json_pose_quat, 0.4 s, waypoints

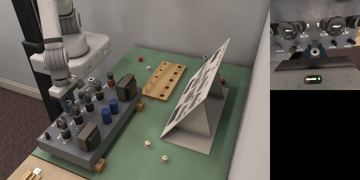R 278 -344 127, -2 0 -100, -1 -100 0, 27. Base. Camera 861 -896 795, -36 69 -62, 90 42 -6
{"arm": {"position": [0.278, -0.344, 0.127], "rotation": [0.001, 1.000, -0.005, -0.010], "gripper": 0.027}, "base": [0.000, 0.000, 0.000]}

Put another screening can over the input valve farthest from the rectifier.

{"arm": {"position": [0.278, -0.343, 0.130], "gripper": 0.040}}
